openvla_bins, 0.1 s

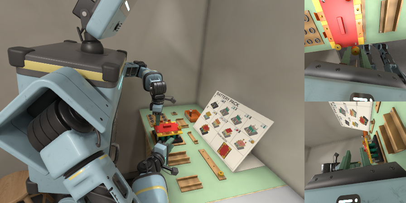R 92 202 789, 54 -34 77, 0 92 40, 28. L 33 118 945, 0 92 40, -16 39 -91, 25. Base. Camera 633, 0 -92 -40

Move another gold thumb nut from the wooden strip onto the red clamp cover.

128 128 128 128 128 128 66 128 129 129 128 93 112 34 128 128 128
